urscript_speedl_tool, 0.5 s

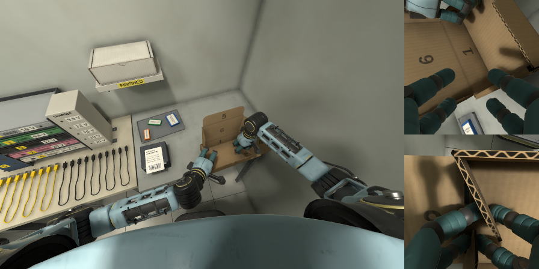R 206 666 345, -1 100 2, -92 0 -38, 2, tips 23 8 126, 19 26 127, -19 8 127, -19 -8 127. L 31 557 247, 32 58 74, -25 81 -53, 33, tips 19 25 131, 19 -25 131, -19 -25 131, -19 25 131. Base. Head -7 57. Camera 1479, 0 84 54, 100 0 0

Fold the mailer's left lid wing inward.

speedl(in_tool([-0.001, 0.105, -0.012, 0.00, 0.00, 0.03]), a=5) # right
rq_move(255) # right
set_thumb([0.003, 0.002, 0.000]) # right
set_index([0.000, 0.000, 0.000]) # right
set_middle([0.000, 0.000, 0.000]) # right
set_ring([0.000, 0.000, 0.000]) # right
speedl(in_tool([-0.074, 0.065, -0.071, -0.61, 0.12, 0.91]), a=5) # left
rq_move(178) # left
set_thumb([0.000, 0.000, 0.000]) # left
set_index([0.000, 0.000, 0.000]) # left
set_middle([0.000, 0.000, 0.000]) # left
set_ring([0.000, 0.000, 0.000]) # left
set_base([0.000, 0.000, 0.000])
set_head([0.00, 0.00])
